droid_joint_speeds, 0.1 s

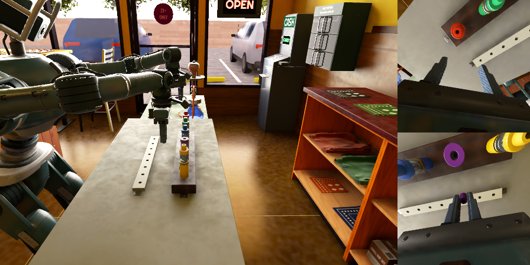R joints 101 19 -99 84 -79 86 -116, 492 -51 139, 0 0 -100, 0 -100 0, 15. L joints 90 42 -75 88 89 -105 -3, 511 228 186, 1 0 -100, -75 -66 -1, 66. Torso joints 375. Base. Camera 591 -853 506, 3 92 -40, 100 -3 2

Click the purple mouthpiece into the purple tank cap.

[0.05, -0.33, 0.10, -0.98, 0.08, 0.27, -0.62, 1.00, -0.06, 0.40, 0.10, 0.60, 0.09, -0.02, 0.73, 0.36, 0.000, 0.000, 0.000, 0.00]
